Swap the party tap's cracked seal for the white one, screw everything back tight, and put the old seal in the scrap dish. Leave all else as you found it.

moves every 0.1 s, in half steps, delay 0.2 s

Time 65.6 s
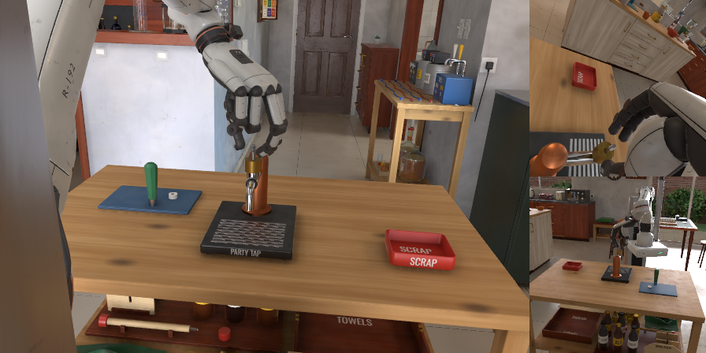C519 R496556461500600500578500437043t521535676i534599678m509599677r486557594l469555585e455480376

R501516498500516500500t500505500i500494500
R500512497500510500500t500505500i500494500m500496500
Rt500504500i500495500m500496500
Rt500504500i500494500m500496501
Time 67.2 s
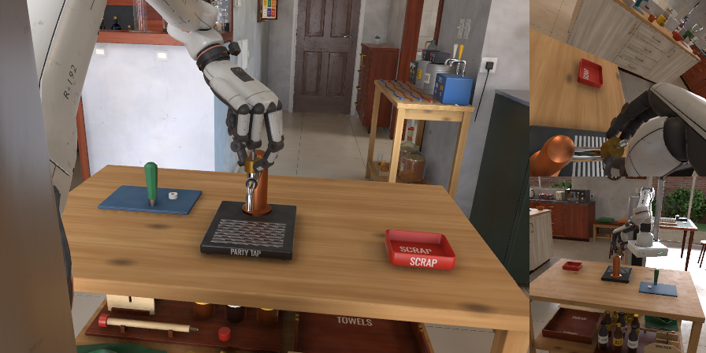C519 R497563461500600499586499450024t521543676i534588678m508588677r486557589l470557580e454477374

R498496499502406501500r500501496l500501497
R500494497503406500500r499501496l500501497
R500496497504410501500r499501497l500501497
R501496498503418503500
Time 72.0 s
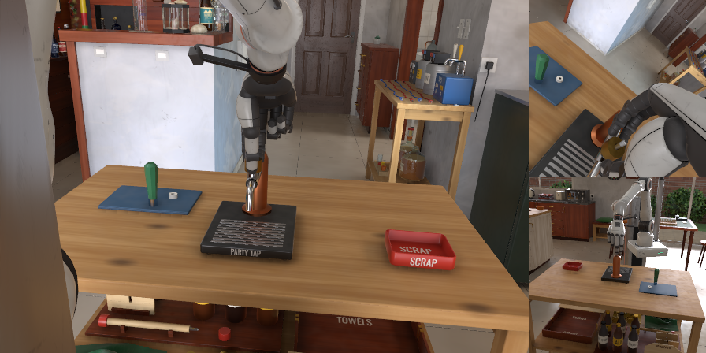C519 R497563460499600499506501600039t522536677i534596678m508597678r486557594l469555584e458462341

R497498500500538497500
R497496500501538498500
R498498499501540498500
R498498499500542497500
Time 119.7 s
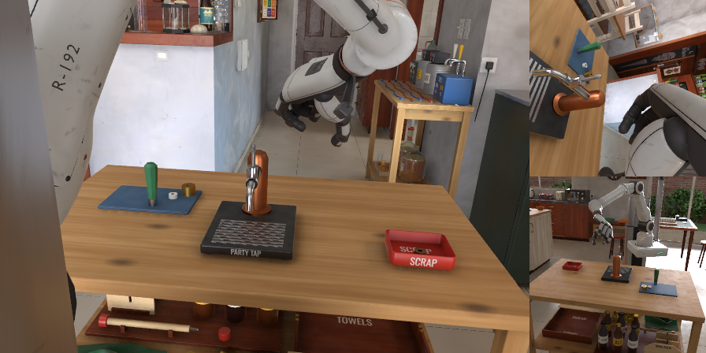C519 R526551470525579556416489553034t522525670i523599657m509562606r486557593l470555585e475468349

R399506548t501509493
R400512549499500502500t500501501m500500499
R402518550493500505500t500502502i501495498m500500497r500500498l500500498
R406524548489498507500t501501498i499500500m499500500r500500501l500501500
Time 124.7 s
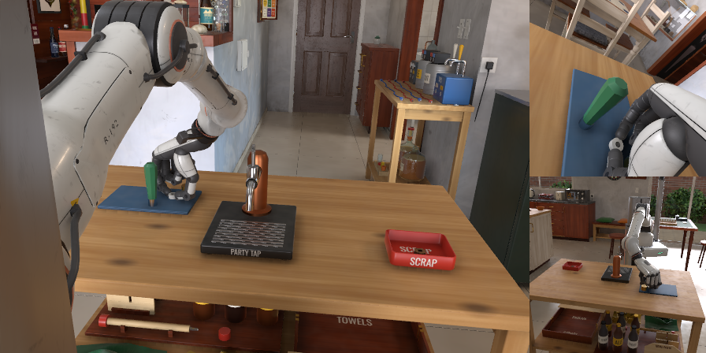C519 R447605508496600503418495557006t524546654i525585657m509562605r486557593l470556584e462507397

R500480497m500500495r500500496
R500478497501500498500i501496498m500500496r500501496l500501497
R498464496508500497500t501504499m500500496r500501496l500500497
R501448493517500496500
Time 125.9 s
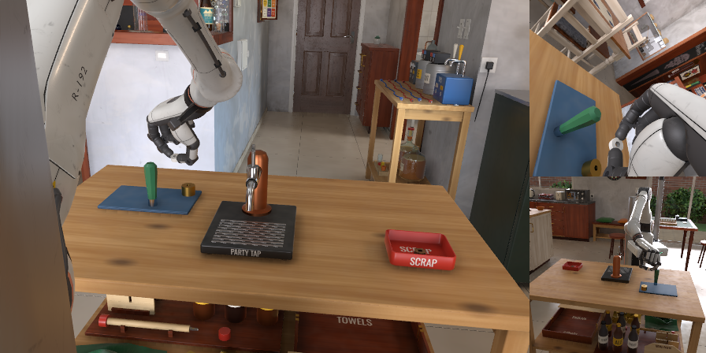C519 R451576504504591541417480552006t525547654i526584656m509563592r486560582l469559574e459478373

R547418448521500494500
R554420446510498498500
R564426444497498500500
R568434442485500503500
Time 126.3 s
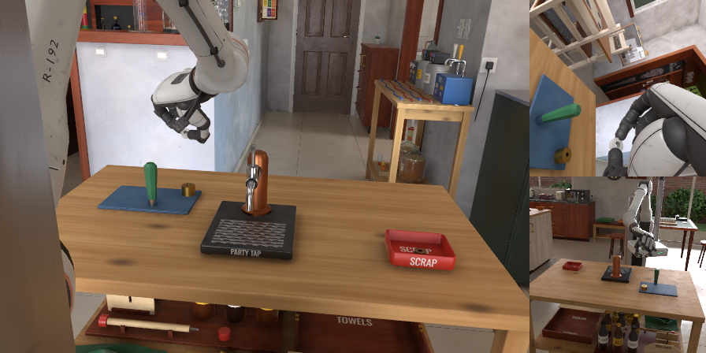C519 R460558495510579561416473548006t525547654i526584656m509564591r486560582l469559574e458467356

R569442441474500506500
R569456444464498509500
R570474446459498507500
R566490451457500508500
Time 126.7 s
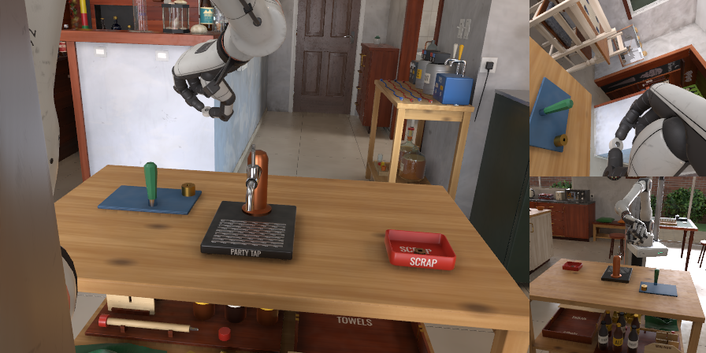C519 R474544482508583556416475549006t525547654i526584656m509564591r486560582l469559574e459464346

R560508454457500508500
R556520459459500507500
R548536465462500507500
R539544473466500505500
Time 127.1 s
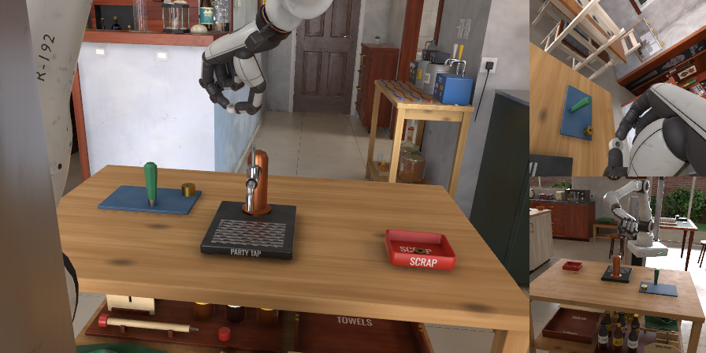C519 R487542470502595530417485553006t525547654i526584656m509564591r486560582l469559574e466466350

R531546479471500504500
R521538484479500503500
R509522489
hold
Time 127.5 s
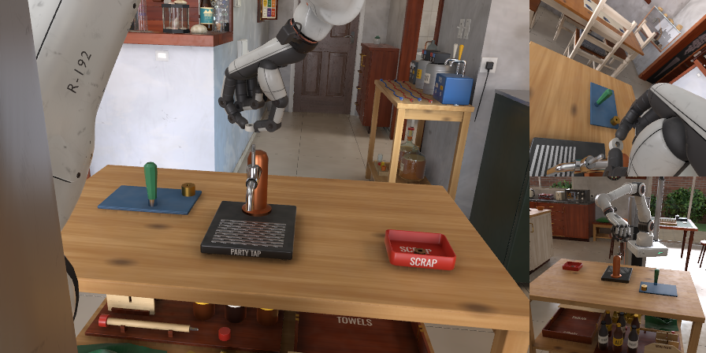C519 R496550463497600507417494556006t525547654i526584656m509564591r486560582l469559574e473472359

hold
R498498499498500499500
hold
hold
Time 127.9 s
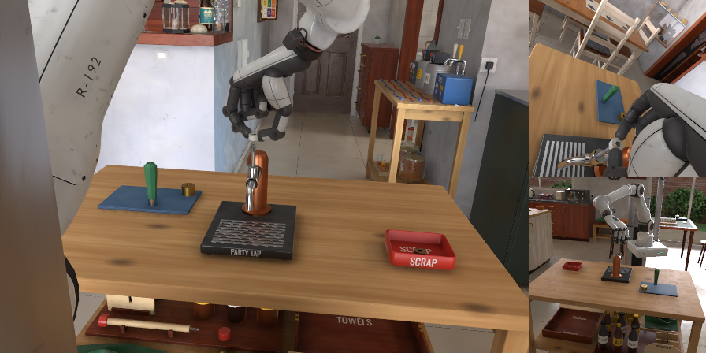C519 R497553462497600503417495556006t525547654i526584656m509564591r486560582l469559574e475474361

R498504499
R498510499
R498512499
R498508499
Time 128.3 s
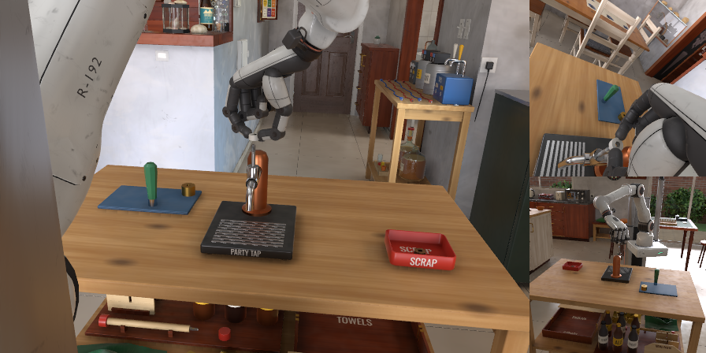C519 R497554462497600502417496556006t525547654i526584656m509564591r486560582l469559574e475474361

R500506497
R500506497
R500504497
R498504499
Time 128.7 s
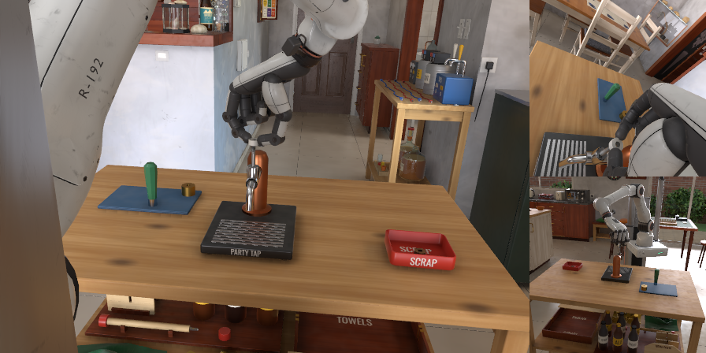C519 R497556462497600502417496556006t525547654i526584656m509564591r486560582l469559574e475474362

hold
hold
hold
R498500496t500502500i500499500
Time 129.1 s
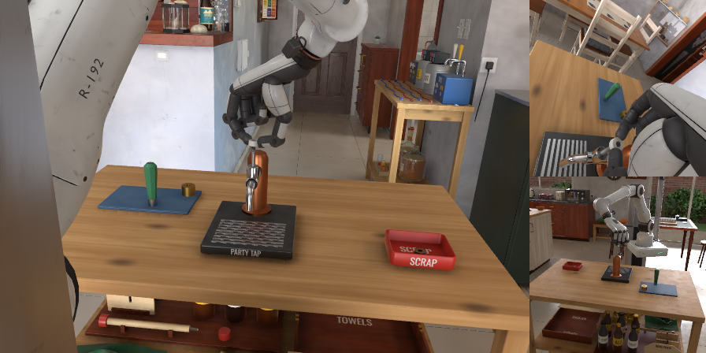C519 R497557462497600502417496556006t525547654i526584656m509564591r486560582l469559574e475474362

R498498496t500500499i500499500
R498498499500502500500t500499500i500501500
R498498499i500500499
R500490494i500501500
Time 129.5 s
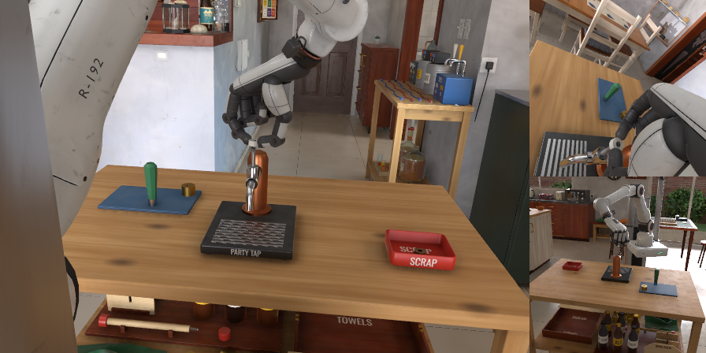C519 R497557462497600502417496556006t525546654i525584656m509564591r486560582l469559574e475474361

R499480492i500499500
R501476490t500495500i499507500m500500501r500499501l500500501
R501476493500498500500t499489500i498513500m500499507r500498506l501497504
Rt498485504i498516502m500500508r500499506l501497505
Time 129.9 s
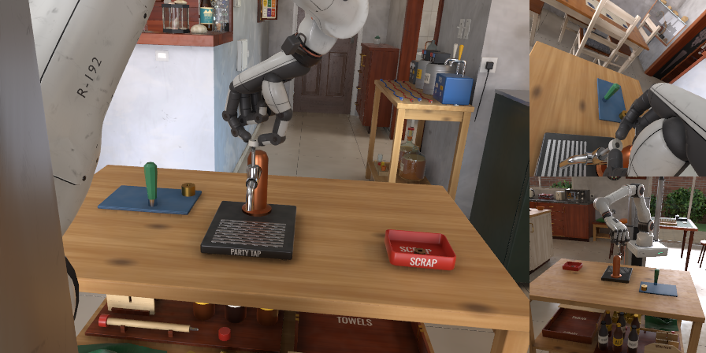C519 R497555461497600502418496557007t525545654i525585656m509564591r486560582l469559574e475474361

R500494497500500500500t498490502m500500508r500499504l500499503
Rt499496501m500499507r500500503l500500502
Rr500500503l501500502
Rr500500503l501500502
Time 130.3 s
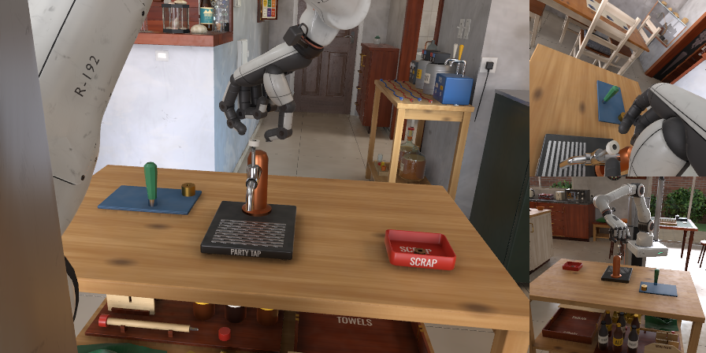C519 R498552460497600502417496556029t523531657i523601658m509563600r486558587l469556579e474473360

Rt501497505i500506507m499500507r500500503l501500502
Rt501485515i501520517m498502529r500500503l500500502
Rt502467519i503536518m498531559l500500503
Rt502462513i509536510m500577563r500499502
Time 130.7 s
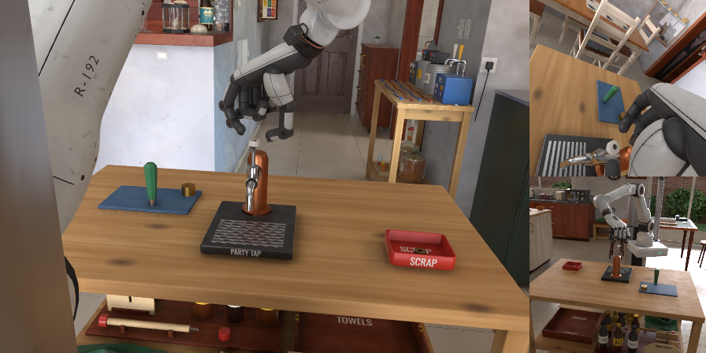C519 R498552460497600502417496556031t523530658i523604660m509562606r486558591l470556581e474473360

Rt500472504i508519502m502574539
Rt497487499i507508499
Rt497495499m501522500
Ri502506498
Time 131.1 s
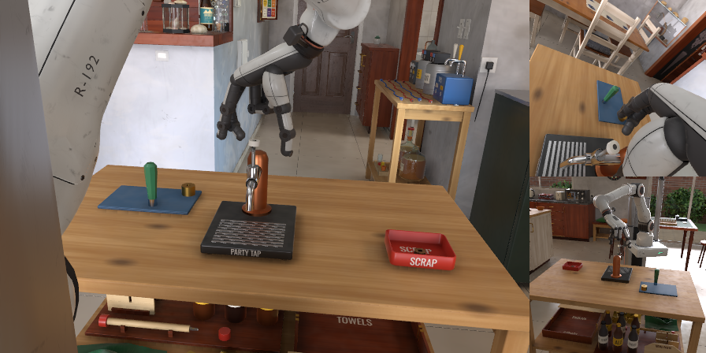C519 R498552460497600502417496556126t525490677i531646678m508628678r486557594l469556584e474473360

hold
Rt499499500
hold
Ri500501500m500499500
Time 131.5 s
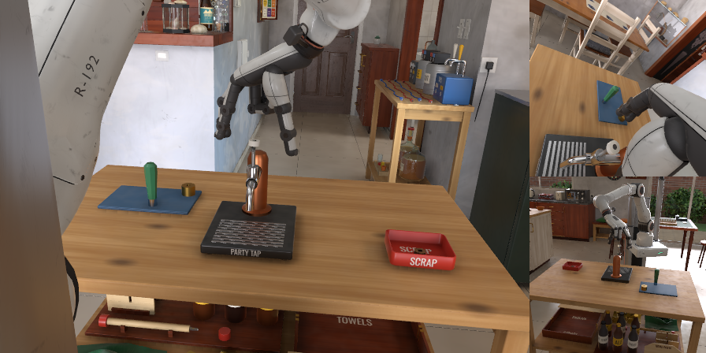C519 R498552460497600502417496556136t522485675i534646678m509649678r486557594l469556584e474473360

R497498497t500506502i500496500m500494500
R496496499t500511502i500490500m500488500
Rt500514501i500489500m500489500
Ri500490499m500489500
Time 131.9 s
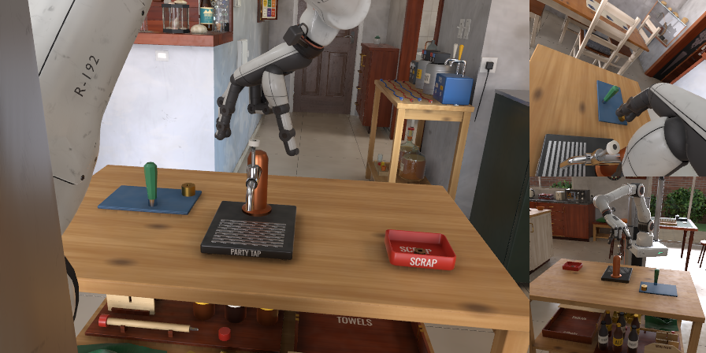C519 R498552460497600502417496556136t521485675i534644678m509647678r486557594l469556584e474473360

Ri500490500m500488500
Ri500489500m500488500
Rt500502498i500488500m500488500
Rt500503500i500496500m500494500
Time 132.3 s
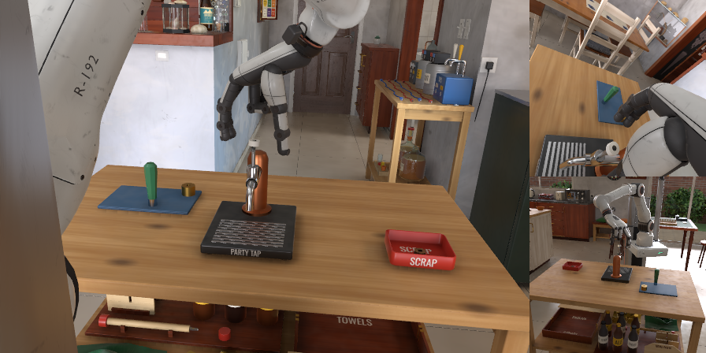C519 R497552461497600502417496556108t522501678i533629678m509632678r486557594l469556584e474473360

Rt500505500i500496500m500495500
Rt500505500i500495500m500495500
Ri500496500m500495500
Rt500505500i500495500m500495500
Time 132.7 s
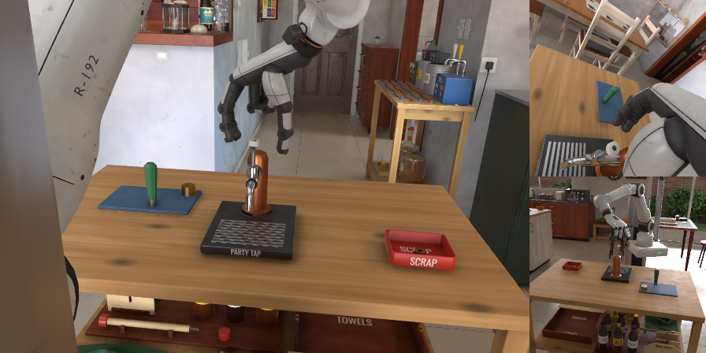C519 R497552461497600502417496556095t522503677i533620678m509621678r486557594l469556584e474473360

Rt500505500i500495500m500495500
Rt500505500i500495500m500495500
Rt500505500i500495500m500495500
Rt500505500i500495500m500494500
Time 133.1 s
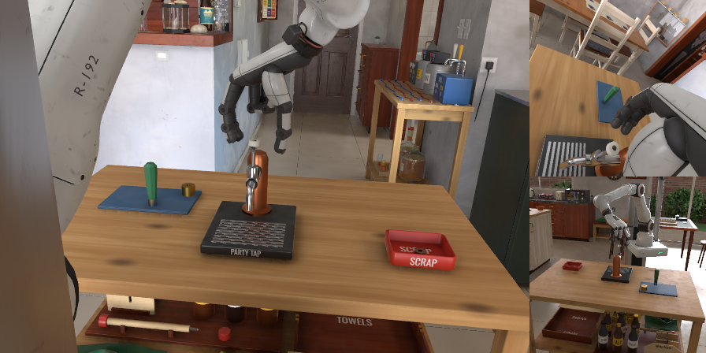C519 R497552461497600502417496556082t522510677i533613678m509614678r486557594l469556584e474473360

Rt500505500i500495500m500494500
Rt500505500i500495500m500494500
Rt500505500i500494500m500494500
Rt500505500i500494500m500494500
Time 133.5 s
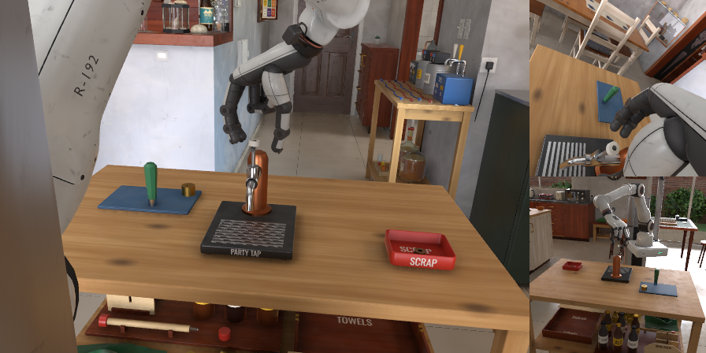C519 R497552461497600502417496556070t522516677i533606678m509607678r486557594l469556584e474473360

Rt500506500i500494500m500494500
Rt500506500i500494500m500494500
Rt500506500i500494500m500494500
Rt500506500i500494500m500494500
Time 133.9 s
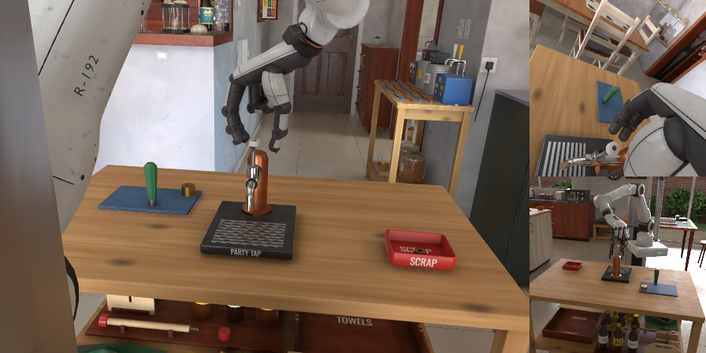C519 R497552461497600502417496556056t522522677i533599678m509599678r486557594l469556584e474473360

Rt500506500i500494500m500494500
Rt500506500i500494500m500494500
Rt499506500i500494500m500494500
Rt499506500i500494500m500494500
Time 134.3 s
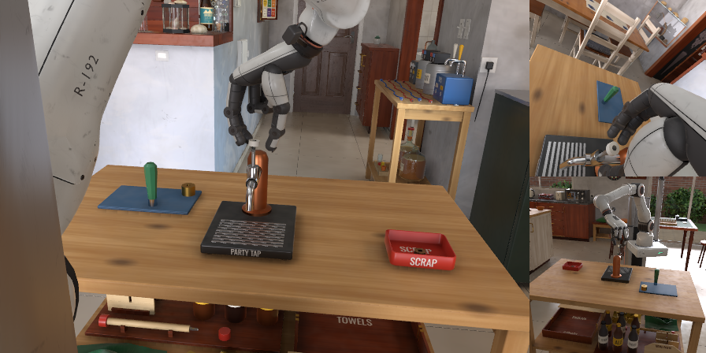C519 R497552461497600502417496556041t522529677i533591678m509591678r486557594l469556584e474473360

Rt500506500i500494500m500494500
Rt500506500i500494500m500494500
Rt500506500i500494500m500494500
Rt500507500i500499499m500499499
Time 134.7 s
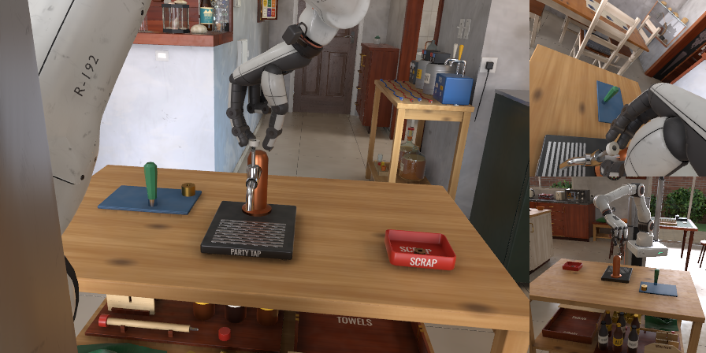C519 R497552461497600502417496556026t521537677i533584679m509584678r486557594l469556584e474473360

Rt500506500
Rt500506500
Rt500506500
Rt500506500
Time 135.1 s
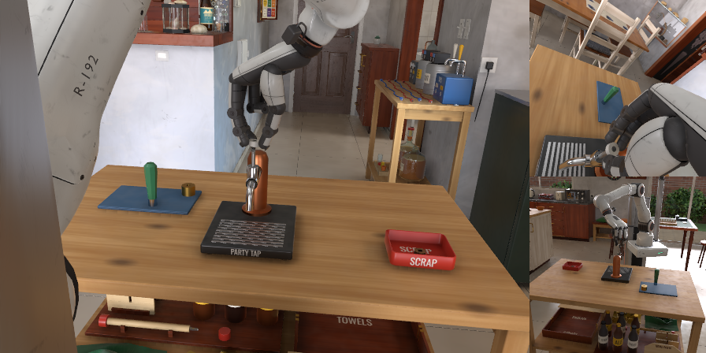C519 R497552461497600502417496556016t521545677i534582678m509582678r486557594l469556584e474473360

Rt500504498i499498499m500498499r500500499
Rt501508497i499495499m500495498r500501496l501500497
Rt501512496i499493498m500493497r500500496l501501496
Rr500500496
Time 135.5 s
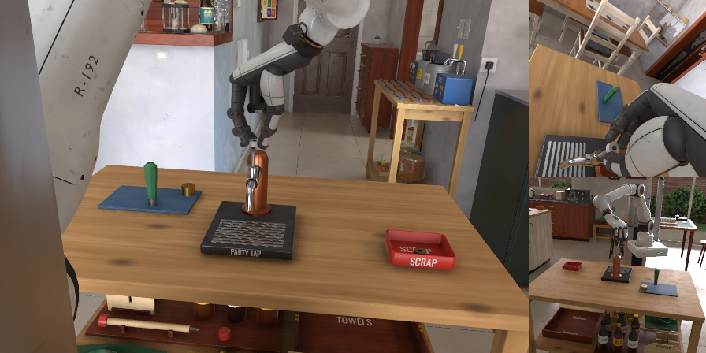C519 R497552460497600502417496556013t521548677i534582678m509582678r486557593l469556584e474473360

R498498499r500500496l501501496
R498500499r500500496
R500502497r500501496l501501497
Rr500501496l500501497
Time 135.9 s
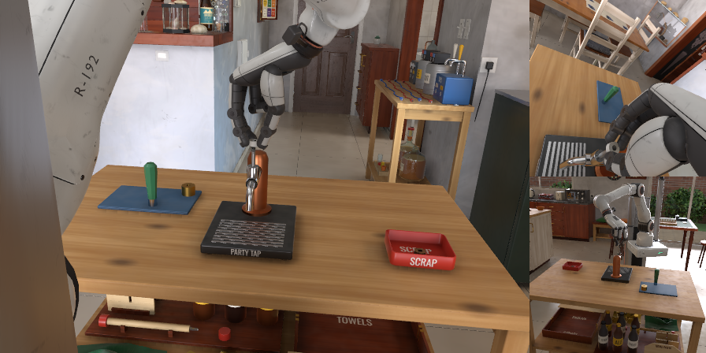C519 R497552461497600502417496556011t522549676i534581678m509581678r486557588l470557579e474473360

R498502499
Rr500501496l500501497
hold
Rr499501497l500501497
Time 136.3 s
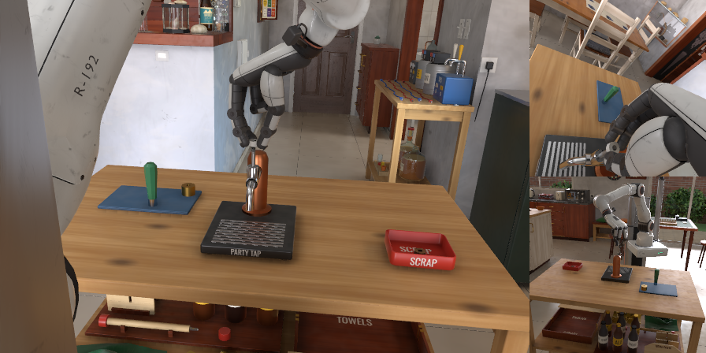C519 R497552461497600502417496556011t522549676i534581678m509581677r486558583l470558575e474473360

hold
R500502497t502523492i497489496m499489495r499502500l500500501
R500504497t504537484i496482492m499482491
R500504497t505541482i496479491m498480490r500502500l501499501
Rl501500499
